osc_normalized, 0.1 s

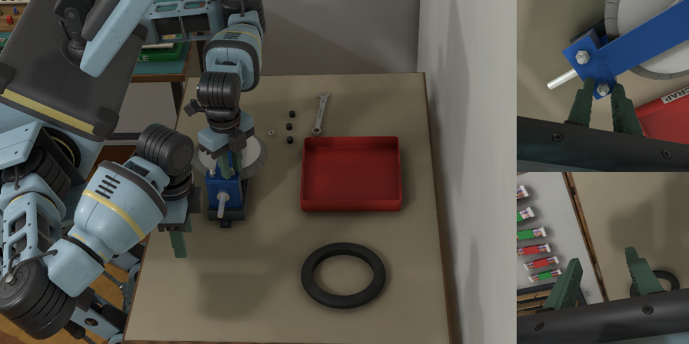R 357 -340 235, -1 0 -100, 0 100 0, 52. L 397 -34 128, 0 0 -100, 68 74 0, 22. Base. Camera 679 -1379 1322, -12 74 -66, 99 9 -9

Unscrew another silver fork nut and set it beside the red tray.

[0.000, 0.000, 0.000, 0.000, 0.000, 0.000, 0.05, 0.000, 0.000, 0.000, 0.000, 0.000, 0.269, 0.95, 0.000, 0.000, 0.000]
